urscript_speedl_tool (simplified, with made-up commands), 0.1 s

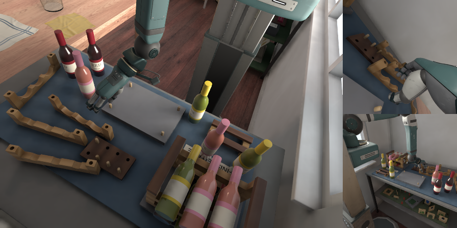R -157 522 395, -37 93 1, -58 -22 -79, 49, tips 15 15 125, 23 78 125, 6 80 125. Base. Camera 1427, 11 81 58, 99 -13 0

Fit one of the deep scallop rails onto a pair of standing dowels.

speedl(in_tool([0.035, 0.048, -0.044, 0.42, -0.31, -1.06]), a=5)
rq_move(136)
set_thumb([0.001, 0.010, 0.000])
set_index([0.000, 0.000, 0.000])
set_middle([0.000, -0.026, 0.001])
set_base([0.000, 0.000, 0.00])
